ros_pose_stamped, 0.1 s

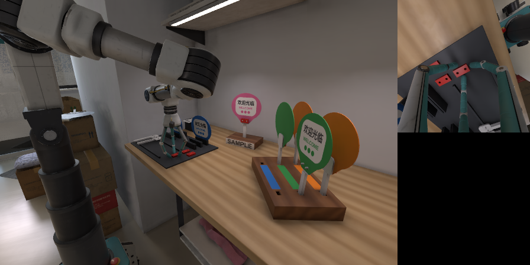R 434 -88 840, 0 0 -100, -48 88 0, 34, tips 0 -24 200, 20 12 199, -20 12 199. Base. Camera 5 -786 1209, 61 73 -31, 76 -65 -4
pose: {position: {x: 0.4336, y: -0.0881, z: 0.8395}, orientation: {x: -0.249, y: 0.968, z: -0.001, w: 0.001}}
gripper: {position: 0.0344}
thumb: {thumb_x: 0.0000, thumb_y: -0.0237, thumb_z: 0.1995}
index: {index_x: 0.0205, index_y: 0.0120, index_z: 0.1991}
middle: {middle_x: -0.0202, middle_y: 0.0117, middle_z: 0.1992}
base: {forward: 0.0000, left: 0.0000, turn_left: 0.000}

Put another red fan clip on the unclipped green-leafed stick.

pose: {position: {x: 0.4333, y: -0.0881, z: 0.8384}, orientation: {x: -0.249, y: 0.968, z: -0.001, w: -0.001}}
gripper: {position: 0.0262}
thumb: {thumb_x: 0.0000, thumb_y: -0.0190, thumb_z: 0.1995}
index: {index_x: 0.0177, index_y: 0.0101, index_z: 0.1991}
middle: {middle_x: -0.0163, middle_y: 0.0097, middle_z: 0.1992}
